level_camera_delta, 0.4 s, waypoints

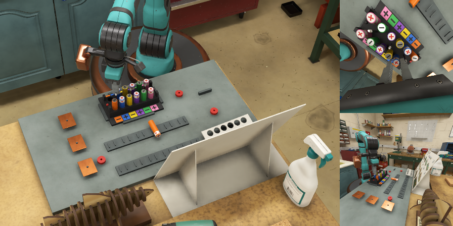R -114 1311 1196, 0 100 0, -17 0 -99, 22. Base. Camera 1411, 4 77 64, 100 -5 0

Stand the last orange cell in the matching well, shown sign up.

R521470483501523502507 B500500500
